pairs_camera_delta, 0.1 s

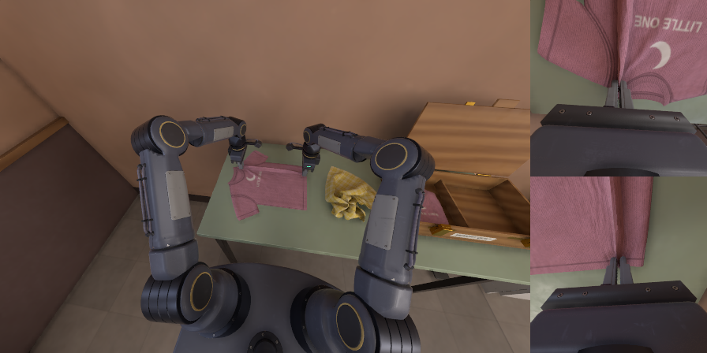R 184 -18 825, 0 61 79, 15 -78 61, 5. L -114 -52 852, 0 61 79, -15 78 -61, 3. Base. Camera 651, 0 -62 -79

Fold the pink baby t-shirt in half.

R: position x=+1 y=+2 z=+3 rotation rx=-0.1 ry=+0.0 rz=+0.0 grip=+2 | L: position x=+0 y=+2 z=+2 rotation rx=-0.1 ry=+0.0 rz=+0.1 grip=-3
